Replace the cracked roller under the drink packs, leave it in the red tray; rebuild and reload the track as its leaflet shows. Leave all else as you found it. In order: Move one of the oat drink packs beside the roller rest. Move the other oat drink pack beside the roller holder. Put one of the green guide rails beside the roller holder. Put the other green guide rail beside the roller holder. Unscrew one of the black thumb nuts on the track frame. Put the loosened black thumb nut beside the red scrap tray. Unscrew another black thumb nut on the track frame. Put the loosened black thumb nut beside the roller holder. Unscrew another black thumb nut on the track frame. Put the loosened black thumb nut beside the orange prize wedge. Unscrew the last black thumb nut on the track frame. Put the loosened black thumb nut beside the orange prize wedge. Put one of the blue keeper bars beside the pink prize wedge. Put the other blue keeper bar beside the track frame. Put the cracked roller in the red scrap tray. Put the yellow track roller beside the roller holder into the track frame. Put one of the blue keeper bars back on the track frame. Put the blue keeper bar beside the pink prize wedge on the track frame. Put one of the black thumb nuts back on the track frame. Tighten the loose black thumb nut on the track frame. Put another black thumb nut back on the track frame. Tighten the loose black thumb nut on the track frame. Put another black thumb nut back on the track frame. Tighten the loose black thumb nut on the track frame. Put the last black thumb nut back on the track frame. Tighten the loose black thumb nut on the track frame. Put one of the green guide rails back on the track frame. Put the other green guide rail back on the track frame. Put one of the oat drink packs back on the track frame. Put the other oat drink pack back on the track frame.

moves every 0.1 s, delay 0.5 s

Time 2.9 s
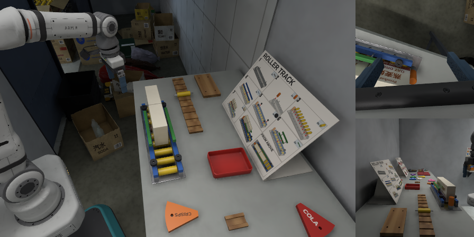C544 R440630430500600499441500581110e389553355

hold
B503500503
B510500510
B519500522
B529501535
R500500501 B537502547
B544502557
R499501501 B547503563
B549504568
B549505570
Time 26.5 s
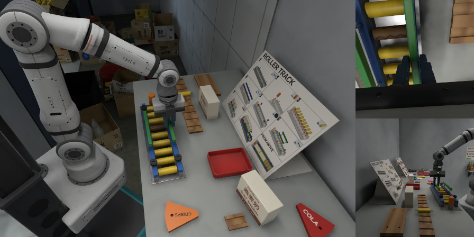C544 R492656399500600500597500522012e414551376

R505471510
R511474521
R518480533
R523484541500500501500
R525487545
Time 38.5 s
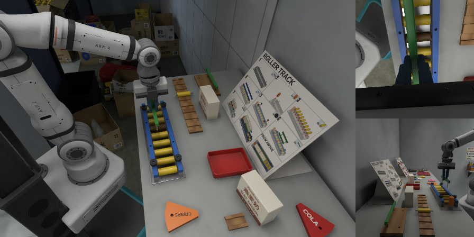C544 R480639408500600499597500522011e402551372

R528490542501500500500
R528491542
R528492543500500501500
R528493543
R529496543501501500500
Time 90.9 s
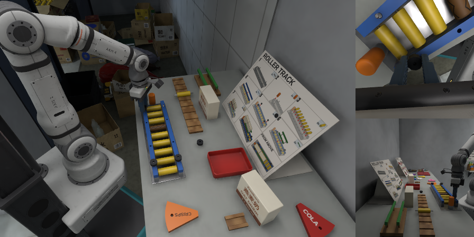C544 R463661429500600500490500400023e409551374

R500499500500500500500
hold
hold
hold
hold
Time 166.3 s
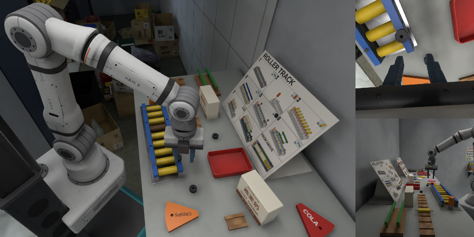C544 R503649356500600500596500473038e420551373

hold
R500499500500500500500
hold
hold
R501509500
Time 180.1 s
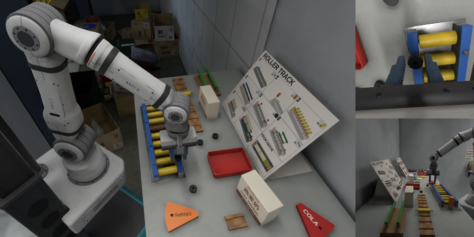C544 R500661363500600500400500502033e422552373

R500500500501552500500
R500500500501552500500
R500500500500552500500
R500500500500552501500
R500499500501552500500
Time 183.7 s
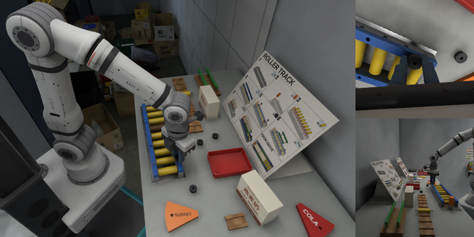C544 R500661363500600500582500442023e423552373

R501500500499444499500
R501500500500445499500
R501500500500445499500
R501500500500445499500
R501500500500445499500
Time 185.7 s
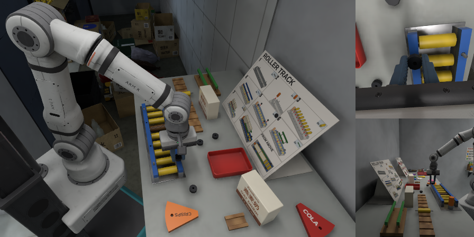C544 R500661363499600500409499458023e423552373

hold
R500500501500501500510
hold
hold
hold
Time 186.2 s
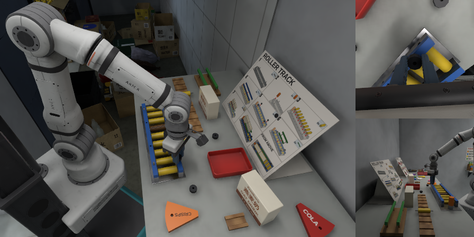C544 R500661363500600500450500414023e422552373

R500500500500504499500
R500500500500522500500
R500500500501541500500
R500500500501550500500
R500499500500552500500
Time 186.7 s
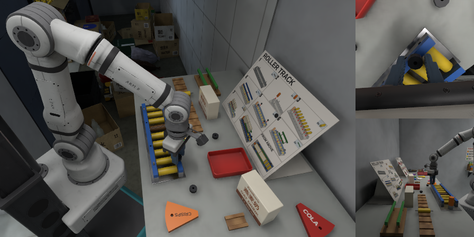C544 R500661363500600500449500414033e422552373

R500499500500552500500
R500500500500552500500
R500500500500552500500
R500500500500552500500
R500500500501552500500
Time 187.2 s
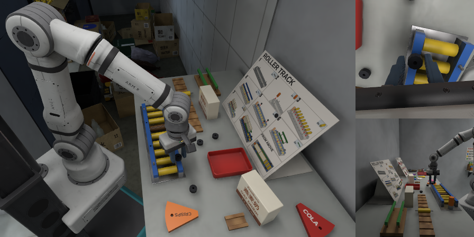C544 R500661363500600500405500468033e422552373

R500500500501552500500
R500500500500552500500
R500500500500552500500
R500500500501552500500
R500500500501552500500
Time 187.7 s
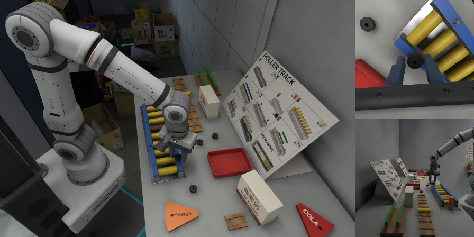C544 R500661363500600500421500561033e422552373

R500500500500552501500
R500500500500551501500
R500500500500551500500
R500500500500552499500
R500499500501552500500
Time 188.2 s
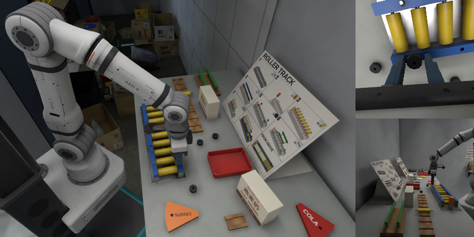C544 R500661363500600500507500600033e422552373

R500499500501552500500
R500500500500552500500
R500500500500552500500
R500500500500552500500
R500500500500552500500
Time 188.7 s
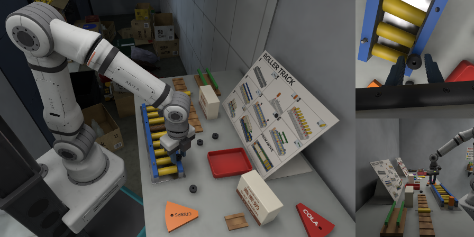C544 R500661363500600500587500550033e422552373

R500500500500552500500
R500500500501552500500
R500500500501552500500
R500500500500548500500
R500500500500530500500
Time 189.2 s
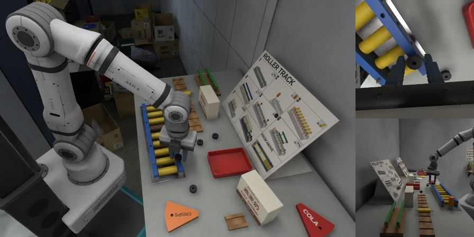C544 R500661363500600500590500455033e422552373

hold
hold
R500500500499500500500
hold
R500499500500500500500
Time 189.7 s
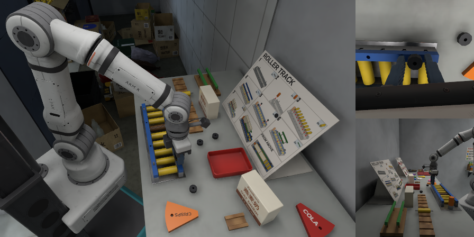C544 R500661363500600500526501403033e423552373

R500499500500500500481
R500500500
hold
hold
R500500500500496500500
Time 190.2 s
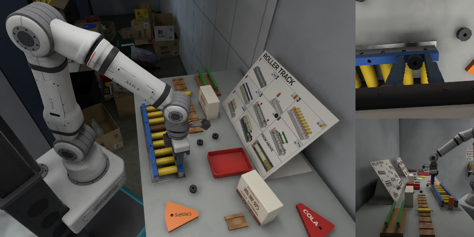C544 R500661363500600500525500403033e422552373

R500500500500477500500
R500500500500456500500
R500500500500446500500
R500500500500445500500
R500500500500445500500
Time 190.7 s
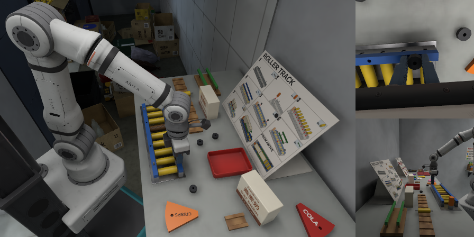C544 R500660363500600500527500404023e422552373

R500500500500444500500
R500500500500444500500
R501500500500445500500
R501500500499445500500
R501500500499444499500
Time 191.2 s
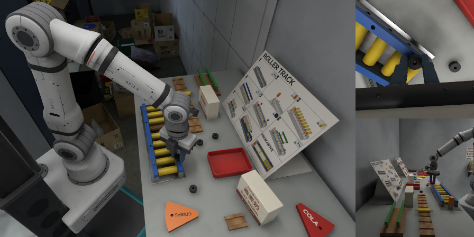C544 R500660363500600500594500465023e422552373

R501500500500444500500
R501500500500445500500
R501500500500445499500
R501500500500444499500
R501500500499444499500
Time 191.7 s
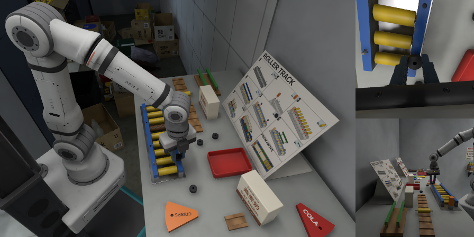C544 R500660363500600500577500564023e422552373

R501500500500445499500
R501500501500445499500
R501500501500444499500
R501500501500444499500
R501500501500445499500
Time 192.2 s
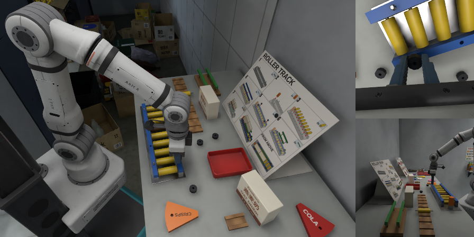C544 R500660363499600500483500598023e422552373

R501500501500445499500
R501500501500445499500
R501500501500444499500
R501500501500444499500
R500500501500445499500
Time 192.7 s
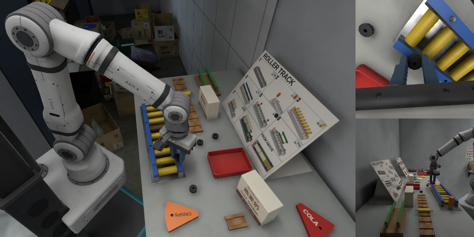C544 R500660363500600500406500534023e422552373

R500500501500449499500
R500500501500468499500
R500500501500488499500
hold
hold
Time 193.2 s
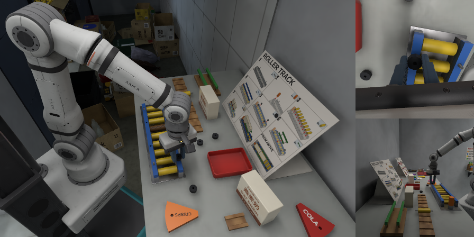C544 R500660363499600500423500436023e422552373

R500500501500501500510
hold
hold
hold
R500500500500504500500
R500500500500522500500
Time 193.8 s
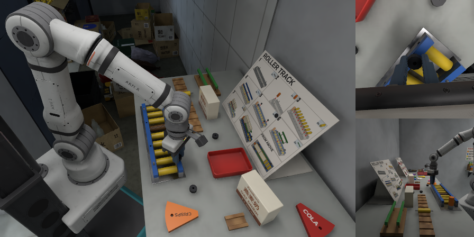C544 R500660363499600500445500416023e422552373

R500500500500541500500
R500500500500550500500
R500500500500552500500
R500500500500552500500
R500500500500552500500
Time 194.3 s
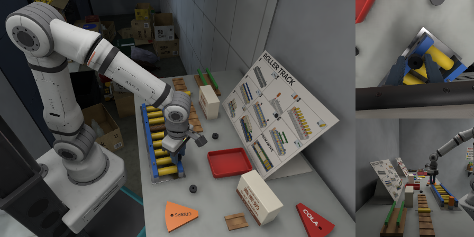C544 R500660363500600500434500425033e422552373

R500500500500552500500
R500500500501552500500
R500500500501552500500
R500499500500552500500
R500499500500552500500
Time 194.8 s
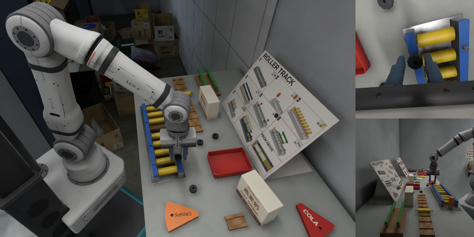C544 R500660363500600500401500512033e422552373

R500500500500552500500
R500500500500552500500
R500500500500552500500
R500500500501552500500
R500500500501552500500
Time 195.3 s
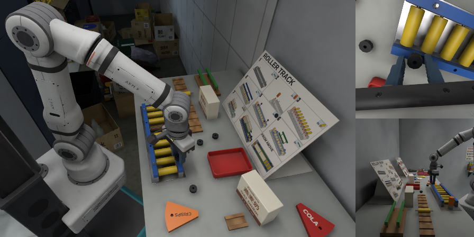C544 R500660363500600500455500589033e422552373

R500500500500552500500
R500500500500551500500
R500500500501551500500
R500500500501552500500
R500500500500552500500
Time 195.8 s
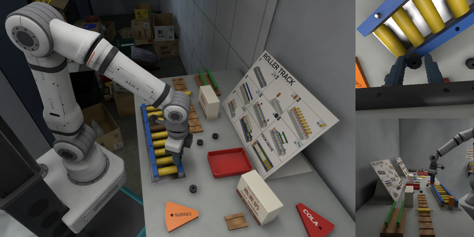C544 R500660363500600500549500587033e422552373

R500500500500552500500
R500499500500552500500
R500499500500549500500
R500500500500530500500
R500500500500510500500
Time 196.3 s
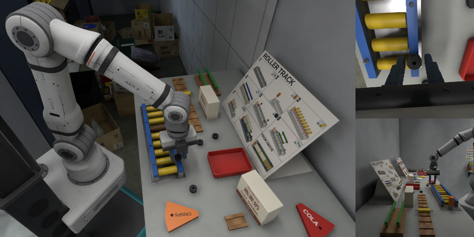C544 R500660363500600500600500508033e422552373

hold
hold
R500500500500500500481
hold
hold
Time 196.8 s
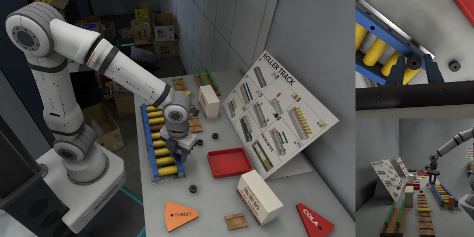C544 R500660363500600500583500445033e422552373

hold
R500500500500496500500
R500500500500479500500
R500500500500460500500
R500500500500451500500
R500500500500449500500
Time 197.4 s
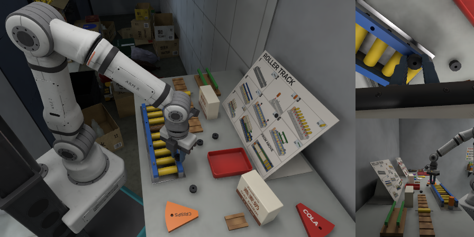C544 R500660363500600500583500445023e422552373

R501500500500449500500
R501500500500449500500
R501500500500449500500
R501500500500449500500
R501500500500449499500
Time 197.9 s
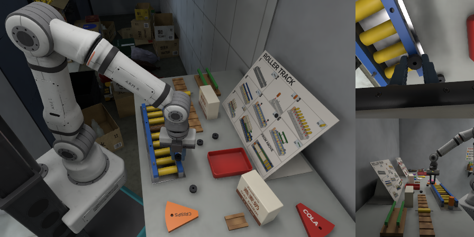C544 R500660363500600500599500511023e422552373

R501500500500449499500
R501500500500449500500
R501500500500450500500
R501500500500450499500
R501500501500449499500
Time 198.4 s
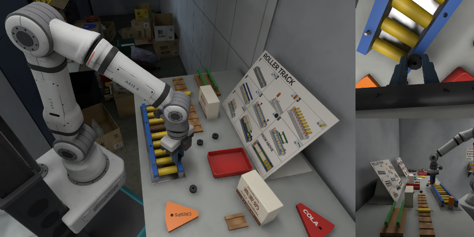C544 R500660363500600500548500588023e422552373

R501500501499449499500
R501500501500449499500
R501500501500449500500
R501500501500449499500
R501500501500449499500
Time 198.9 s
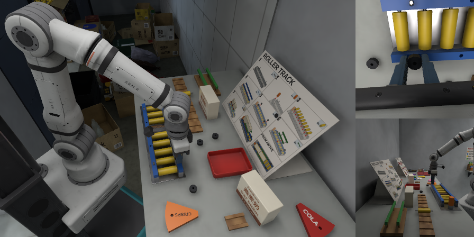C544 R500660363500600500456500590023e422552373

R501500501500449499500
R501499501500449499500
R500499501499450499500
R500499501500450500500
R500499501500453500500
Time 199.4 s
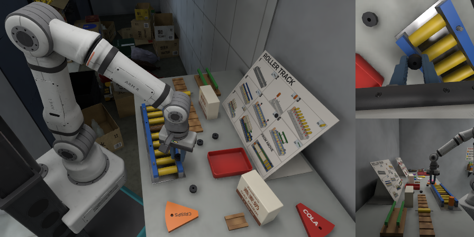C544 R500660363499600500401499515023e422552373

R500499501500470500500
hold
hold
hold
R500487500500507500500
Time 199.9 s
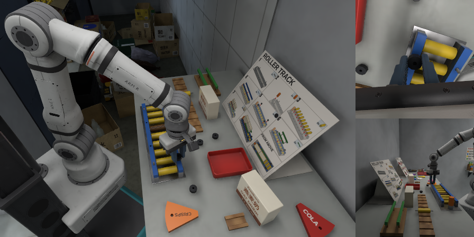C544 R500660363500600500429500429023e422552373

R499476499501516500500
R495476493501530500500
R491483487500542500500
R488491482500547501500
R486498480500548501500
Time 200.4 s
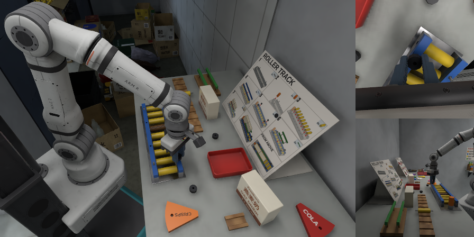C544 R500658363500600500434500425023e421551374

R486504479500548500500
R486506479500547500500
R486507479500547500500
R487508480500548501500
R486509480500548501500
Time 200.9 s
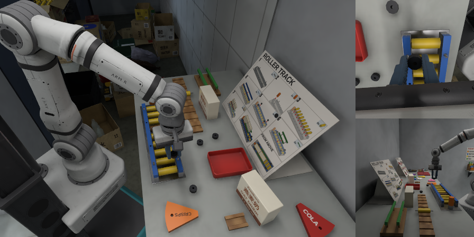C544 R495650355500600501400500490023e413551374

R487510480500548500500
R487511481500548500500
R488513482500548501500
R490517485500548501500
R492521488499545500500
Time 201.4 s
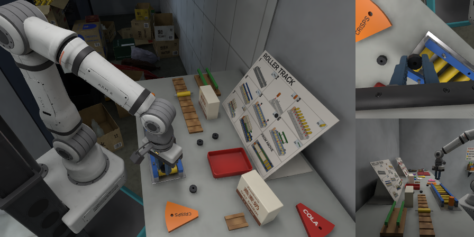C544 R488654344500600501431500572023e412551374

R495525493499534500500
R498527498500521500500
R500524500500510500500
R500518500
R500509500
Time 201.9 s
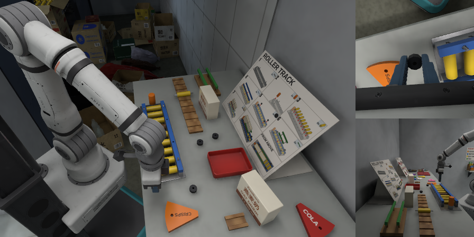C544 R482663335500600500513500599023e415551372

R500503500
hold
hold
R500500500
hold
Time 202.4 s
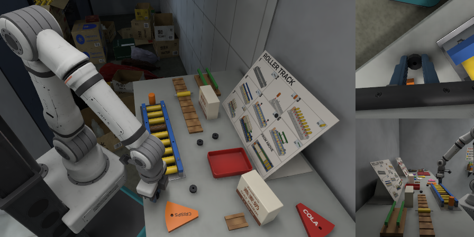C544 R481673335500600500533500595023e421552368

hold
hold
R500500500500500500515
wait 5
R500494500
R500481501500502500500
R502469504500505500500
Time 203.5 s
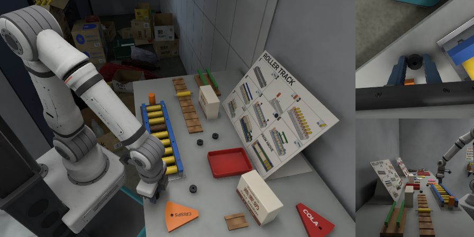C544 R481673335500600500533500595037e421552368

R507462512500511500500
R512463523501515500500
R515471534501517500500
R516479541500518500500
R515485545500518500500
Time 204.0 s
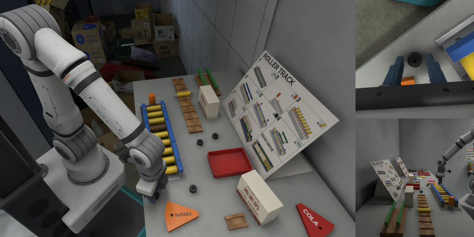C544 R481668335500600500535500594038e416551371

R513488547501518500500
R511492548502518500500
R510494549501517500500
R507495550501517500500
R504497550501518500500
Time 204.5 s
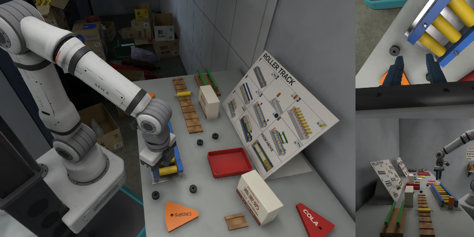C544 R488652351500600499561501580038e408551375

R501498550501518500500
R499501550501517500500
R496505547501517500500
R495511540501515500500
R495518527501512500500
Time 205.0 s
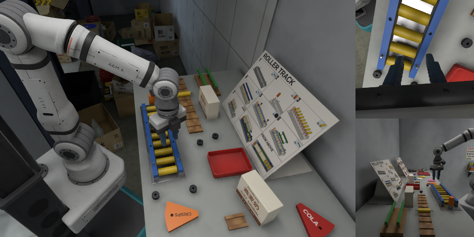C544 R493648377500600499583501555038e408551375

R497519514501508500500
R499511505
R499503501501501500500
hold
hold
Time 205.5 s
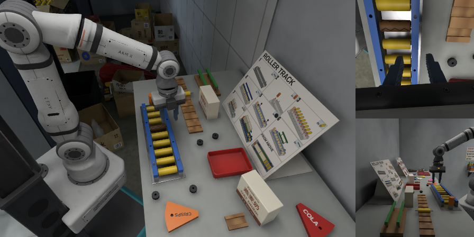C544 R491650401500600499596500528038e412551376

R500512501500500500494
R500524501
R501526501
R500519500
R499510500
